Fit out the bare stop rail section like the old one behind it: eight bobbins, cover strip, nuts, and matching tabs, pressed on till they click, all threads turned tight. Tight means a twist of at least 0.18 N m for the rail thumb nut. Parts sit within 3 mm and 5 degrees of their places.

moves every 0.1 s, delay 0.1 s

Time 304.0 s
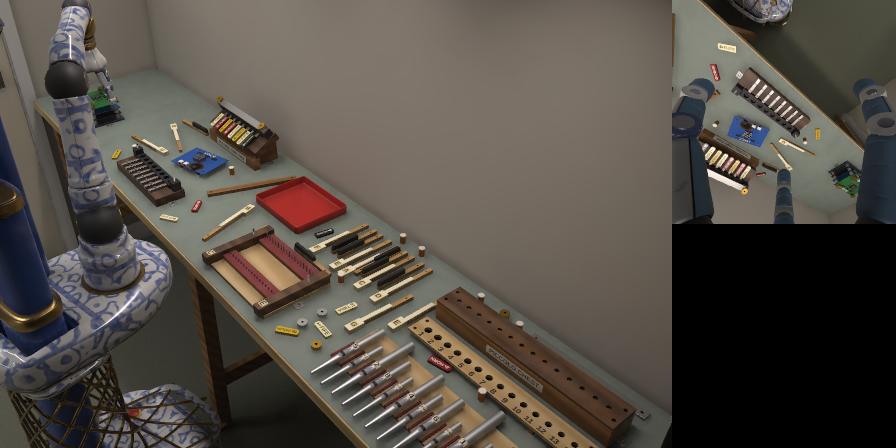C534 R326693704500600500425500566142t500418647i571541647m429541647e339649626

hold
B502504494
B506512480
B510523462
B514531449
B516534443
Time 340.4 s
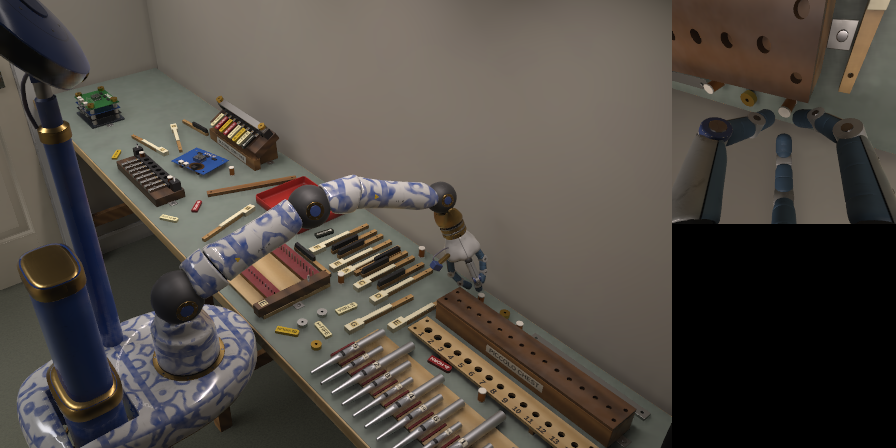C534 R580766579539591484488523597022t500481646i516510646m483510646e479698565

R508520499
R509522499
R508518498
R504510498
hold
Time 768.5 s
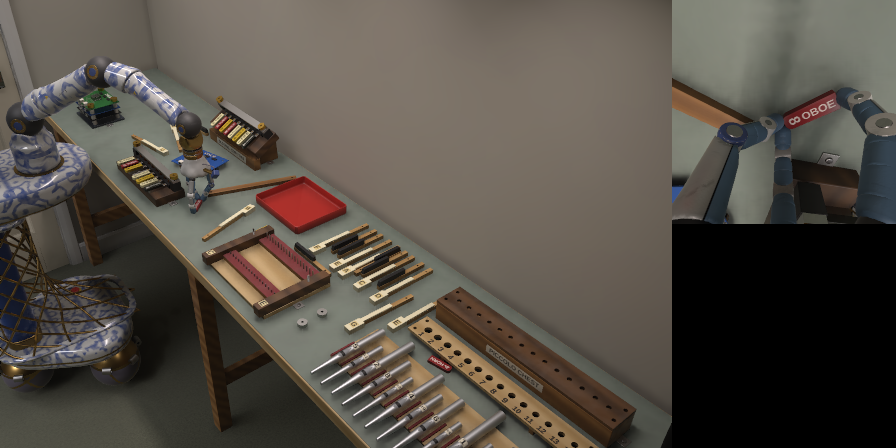C534 R386779704500600499407500464039t500491647i556533649m492503647e318689741

R500500500
R500494500
R500486500
R499479500
R499477500
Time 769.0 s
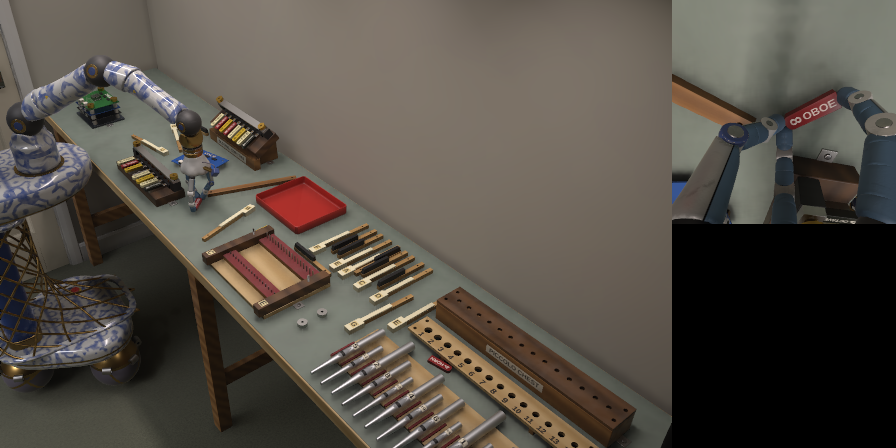C534 R386776704500600499407500464039t500493647i557533649m492505647e318688741

R498475501500500501500
R497473501
R494470502
R490468504500499500500
R478473509500496500500
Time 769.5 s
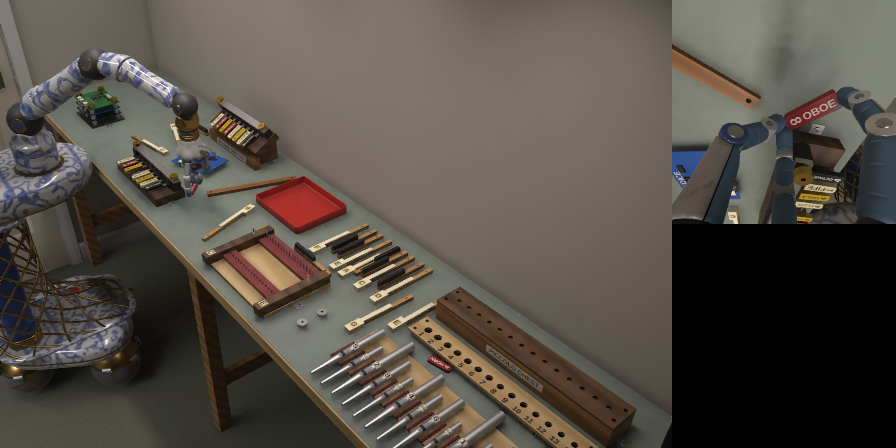C534 R384762705500600499407500464039t500493647i557533649m492505647e314682742

R465483514500491500500
R461491515500477500500
R462496514500460500500
R466499512500451499500
R472500511500450499500
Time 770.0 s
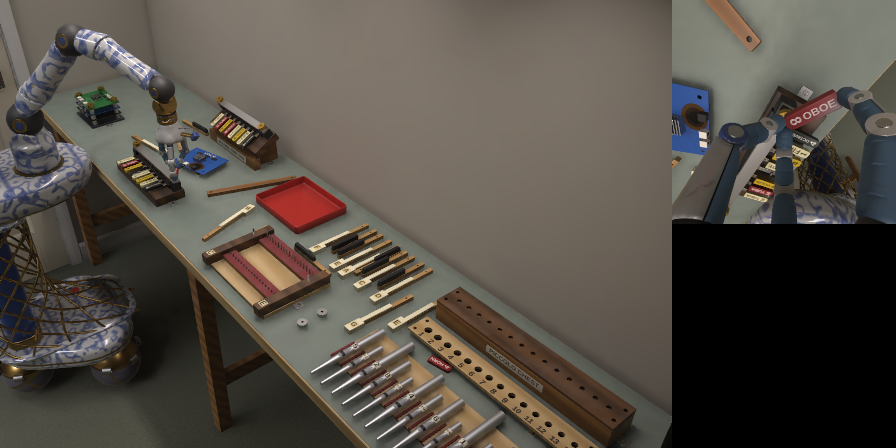C534 R368753712502600499426501433039t500493647i557533649m493505647e298664747

R476500509500450499500
R477500508499449499500
R477499508499450498500
R477499509499450498500
R476500509498449498500
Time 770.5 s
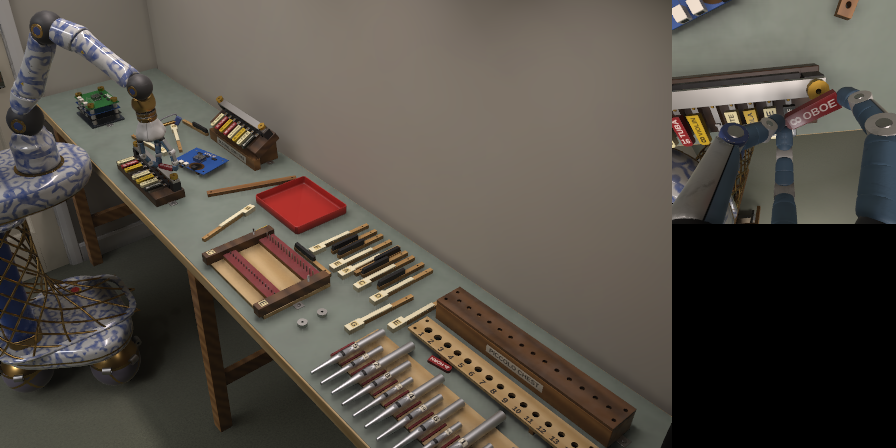C534 R354753717506600501512500401039t500493647i557533649m493505647e283655745

R474500509497450498500
R468500512497451498500
R463500514497454498500
R461504514498469498500
R461510514500486500500
